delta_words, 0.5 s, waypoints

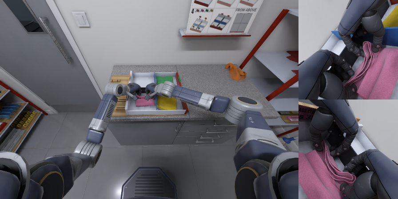R 5 589 493, -9 99 14, -52 -17 84, 14, tips 15 32 124, 24 61 125, 6 62 125, -10 40 64, -21 39 58. L -83 587 491, 9 98 15, -53 17 -83, 17, tips 15 -31 124, 24 -64 126, 7 -63 126, -10 -41 64, -21 -40 57. Base. Head 0 52. Camera 635, 0 79 61, 100 0 0

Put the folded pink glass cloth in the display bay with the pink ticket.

R right 2 up 57 away 5 ccw 1 open 14t500492500i500507500m500508500r500500502l500500502 L left 2 up 56 away 5 cw 1 open 11t500506500i500495500m500494500r500501502l500500502 B500500500
